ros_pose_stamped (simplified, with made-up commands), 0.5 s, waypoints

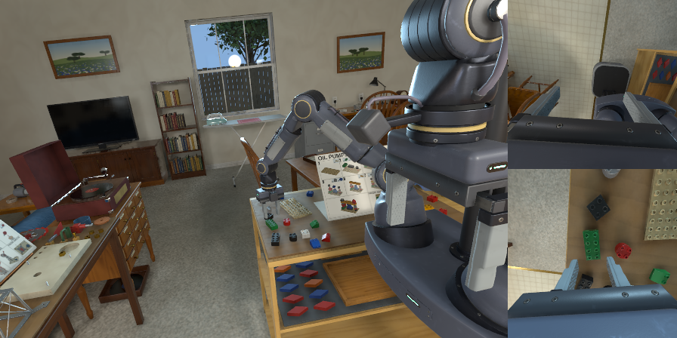R 386 -534 83, 0 0 -100, -98 -21 0, 48. L 353 271 463, 0 0 -100, 0 -100 0, 110. Base. Camera 573 503 661, -12 -94 -33, -98 16 -11
right_pose: {position: {x: 0.3859, y: -0.5342, z: 0.0829}, orientation: {x: -0.779, y: 0.628, z: 0.000, w: 0.000}}
right_gripper: {position: 0.0479}
left_pose: {position: {x: 0.3528, y: 0.2711, z: 0.4627}, orientation: {x: 1.000, y: 0.000, z: -0.001, w: 0.000}}
left_gripper: {position: 0.1100}
base: {forward: 0.0000, left: 0.0000, turn_left: 0.000}

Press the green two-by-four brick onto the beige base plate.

right_pose: {position: {x: 0.3865, y: -0.5488, z: 0.0621}, orientation: {x: -0.778, y: 0.628, z: 0.001, w: 0.000}}
left_pose: {position: {x: 0.3527, y: 0.2712, z: 0.4627}, orientation: {x: 1.000, y: 0.000, z: 0.000, w: 0.000}}
